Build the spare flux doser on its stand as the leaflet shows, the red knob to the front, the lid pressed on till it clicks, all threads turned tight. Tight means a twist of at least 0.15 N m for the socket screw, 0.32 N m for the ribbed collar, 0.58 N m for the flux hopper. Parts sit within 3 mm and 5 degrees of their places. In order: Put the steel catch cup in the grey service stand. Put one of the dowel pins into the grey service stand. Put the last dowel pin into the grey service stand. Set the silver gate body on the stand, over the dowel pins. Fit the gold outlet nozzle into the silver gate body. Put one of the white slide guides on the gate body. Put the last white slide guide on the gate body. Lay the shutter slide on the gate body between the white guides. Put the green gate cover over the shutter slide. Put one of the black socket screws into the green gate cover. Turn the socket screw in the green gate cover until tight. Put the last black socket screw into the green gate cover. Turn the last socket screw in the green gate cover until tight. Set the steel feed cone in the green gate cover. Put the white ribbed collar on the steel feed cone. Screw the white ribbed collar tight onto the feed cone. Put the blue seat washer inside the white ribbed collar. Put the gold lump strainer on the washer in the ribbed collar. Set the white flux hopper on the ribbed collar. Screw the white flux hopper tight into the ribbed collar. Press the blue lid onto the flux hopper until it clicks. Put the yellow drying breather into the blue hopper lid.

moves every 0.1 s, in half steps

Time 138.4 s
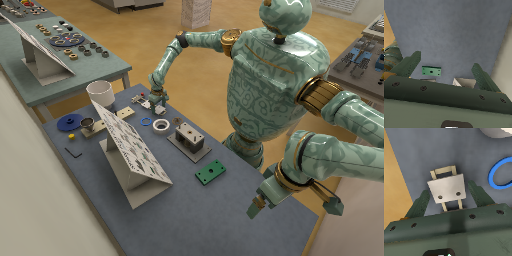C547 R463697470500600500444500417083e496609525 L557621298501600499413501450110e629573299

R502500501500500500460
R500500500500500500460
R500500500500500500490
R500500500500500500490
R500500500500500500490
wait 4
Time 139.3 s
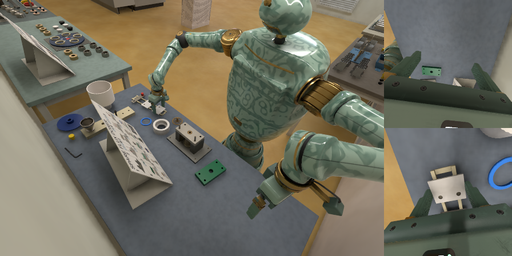C547 R464697470501600501444501417069e496609525 L557621298501600499413501450110e629573299

R506470492500502500500
R516440481
R534422454500504500500
R550422429500506500500
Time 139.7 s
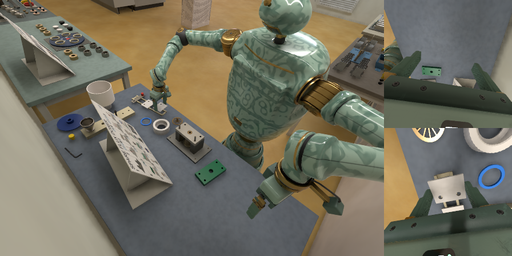C547 R468685464500600500442500418069e496606526 L557621298501600499413501450110e629573299

R560426414500508500500
R565430407500508500500
R569434404501508498500
R569436404501510498500e456484430
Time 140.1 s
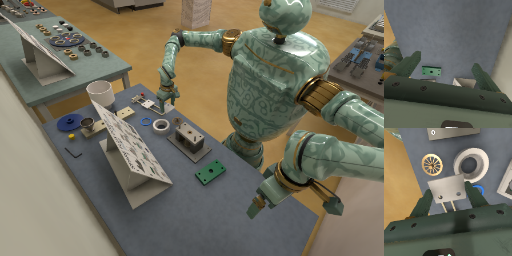C547 R479673447500600501438500421069e490604518 L557621298501600499413501450110e629573299

R569436404501510498500
R568438406500508500500
R569440404498508499500
R568450406498508499500
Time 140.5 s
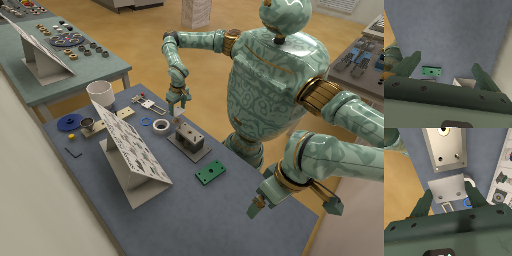C547 R495659425499600500432500426069e482600499 L557621298501600499413501450110e629573299

R559478420501506498500
R547508436500504500500
R527530462
R512534484498502499500
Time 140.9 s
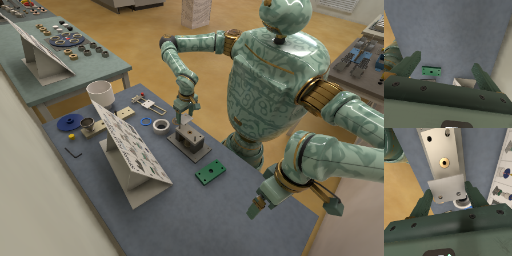C547 R503661414499600501430500428069e479599482 L557621298501600499413501450110e629573299

R504522497
hold
hold
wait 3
R501500503
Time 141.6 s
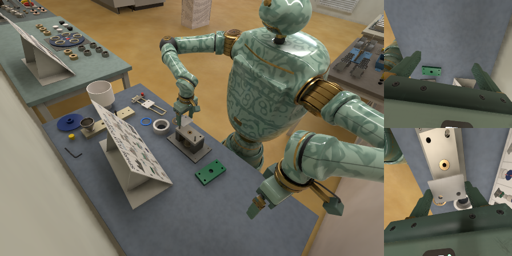C547 R503663414500600501430500429069e479601482 L557621298501600499413501450110e629573299

hold
hold
hold
R500514500
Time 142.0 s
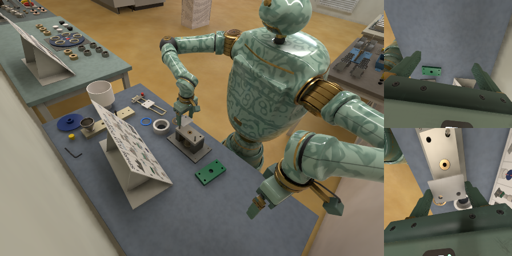C547 R503663414500600501430500429069e479601482 L557621298501600499413501450110e629573299

R501526498
R503528499
R502520501
R500510500
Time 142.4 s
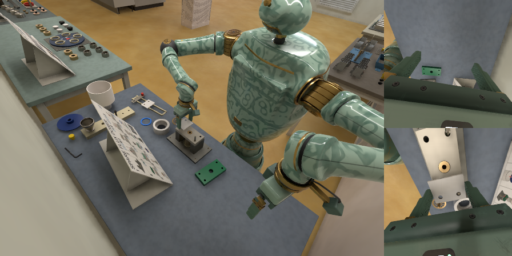C547 R504669414500600501430500429069e480605482 L557621298501600499413501450110e629573299

R500504500
hold
hold
R501514503
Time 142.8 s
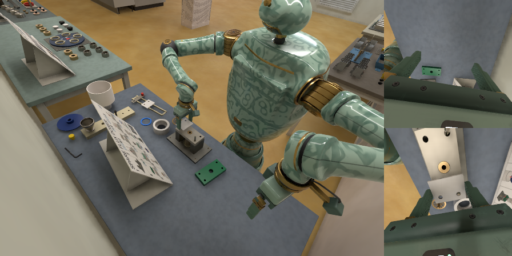C547 R504669414500600501430500429069e480605482 L557621298501600499413501450110e629573299

R499528502
R499532502
R500522500
R502512501
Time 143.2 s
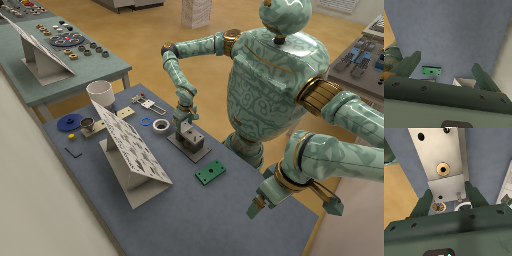C547 R503675414500600501430501429069e481609482 L557621298501600499413501450110e629573299

hold
hold
hold
R500500500500500500511
hold
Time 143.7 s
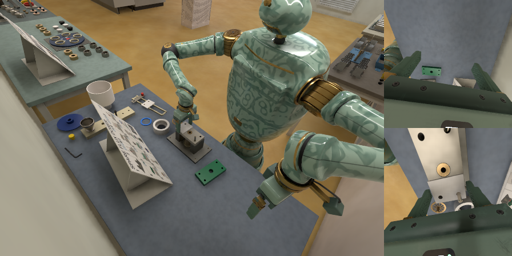C547 R503675414500600501430501429080e481609482 L557621298501600499413501450110e629573299

hold
hold
R499494502
R498470504
R495444506
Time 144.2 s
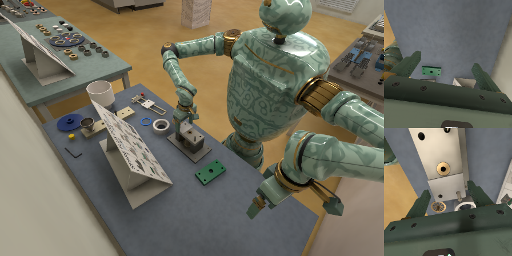C547 R503674414500600501430501429080e481608482 L557621298501600499413501450110e629573299

R481432524500498500500
R462440546500496500500
R444466569500494500500
R430494584500494500503
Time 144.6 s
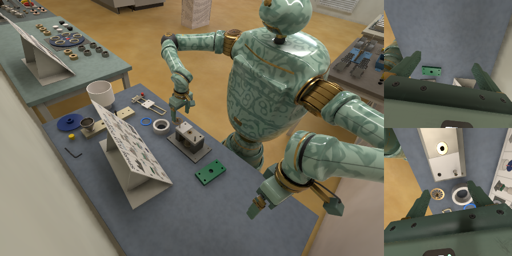C547 R498662420500600500431500427080e481600493 L557621298501600500413501450110e629573299

R424516592500494500500
R424528592502494501500
R425532590502494501500
R426534588502492501500
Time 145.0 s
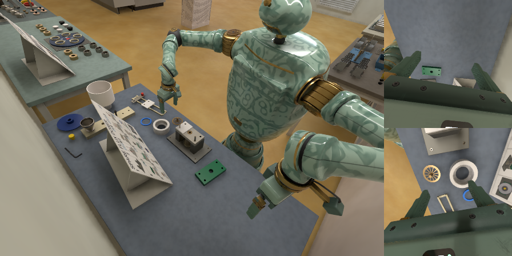C547 R480667441500600500435500424083e487601513 L557621298501600500413501450110e629573299

R426534588500492500500
R424534592500494500500
R424532592499494502500
R426532588501494503500
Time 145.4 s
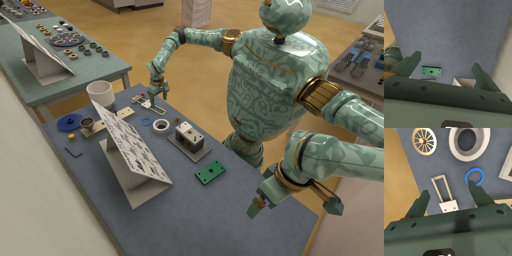C547 R465674460501600500439501421083e494602524 L557621298501600499413501450110e629573299

R426536588502494501500
R428540585500494500500
R435550578499494502500
R444556564499494502500
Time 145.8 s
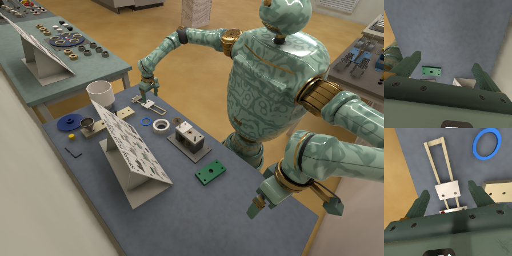C547 R450683477501600500443501418083e496604527 L557621298501600499413501450110e629573299

R465552541
R484540519
R496522505
hold
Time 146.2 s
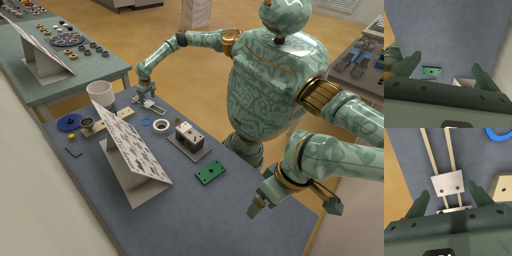C547 R445691483501600500444501417083e496607525 L557621298501600499413501450110e629573299

hold
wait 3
R501498498
hold
hold
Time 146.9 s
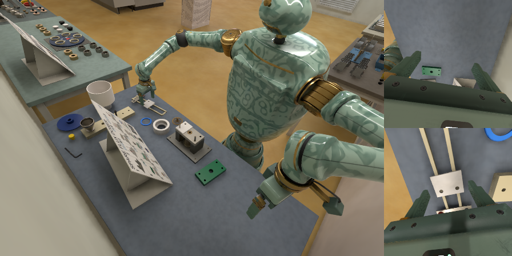C547 R445691483501600500444501417083e496607525 L557621298501600499413501450110e629573299

hold
R503516499
R503530499
R502532501
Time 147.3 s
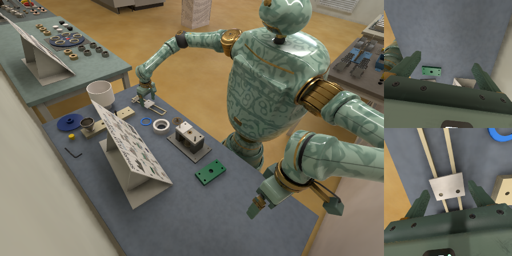C547 R445695483501600500444501417083e496608524 L557621298501600499413501450110e629573299

R500522500
R500510500
hold
hold
R502500501500500500460
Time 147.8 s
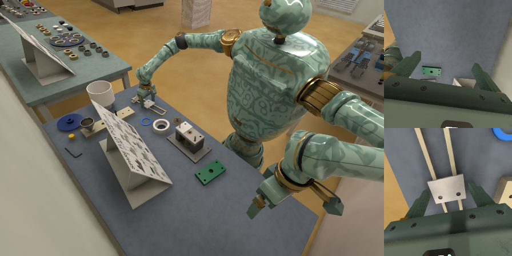C547 R445697483501600500444501417083e495610523 L557621298501600499413501450110e629573299

R502500501500500500460
R500500500500500500460
R500498500500500500490
R500498500500500500490
R500498500500500500490
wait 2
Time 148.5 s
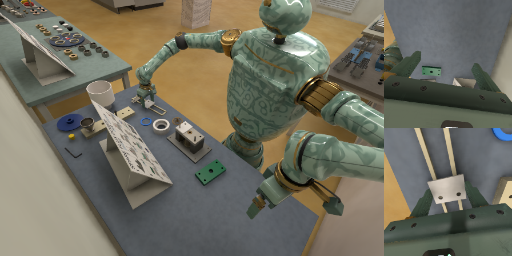C547 R445697483501600500444501417069e495610523 L557621298501600499413501450110e629573299

hold
hold
R508474493500490500500
R518448482500476500500
R538434458500454500500
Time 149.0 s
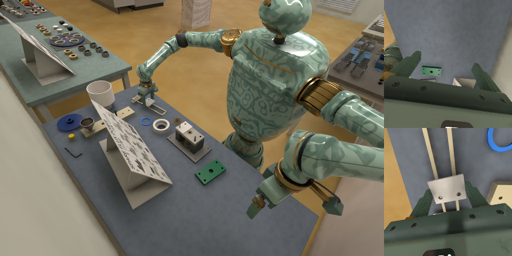C547 R447691480500600501454501411069e496608525 L557621298501600499413501450110e629573299

R556434436500436500500
R568438420500420500500e494480499
R572446415501412498500
R574452416501408498500
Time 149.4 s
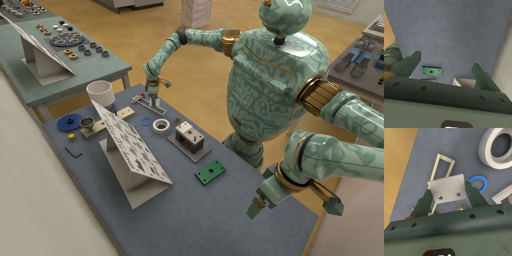C547 R461679464500600501509501400069e495604525 L557621298501600499413501450110e629573299

R573456420499406497500
R571456419498404499500
R568458420500404500500
R566460423501404498500
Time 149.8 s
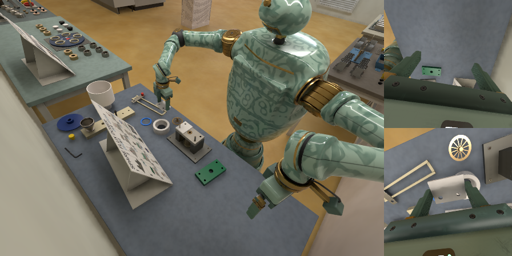C547 R475670448499600501571501429069e491605519 L557621298501600499413501450110e629573299

R565460425501406498500
R568460424501406498500
R569458422500406500500e469494427
R570458421500406500500
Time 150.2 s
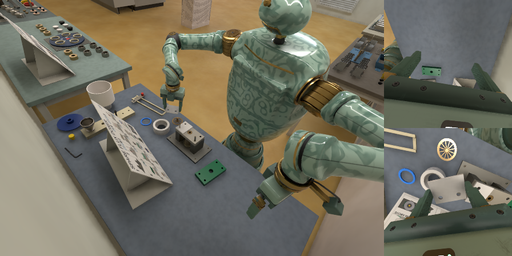C547 R489661432499600501599501490069e485605506 L557621298501600499413501450110e629573299

R572456417498406499500
R576462412499410497500
R576470412501416498500
R569494422500430500500
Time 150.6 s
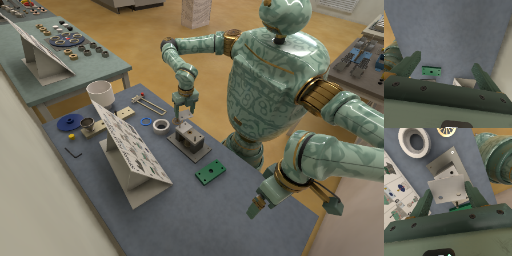C547 R504654414500600501586500551069e480604484 L557621298501600499413501450110e629573299

R556518436500444500500
R536532462498462499500
R514532485498476499500
R504520497
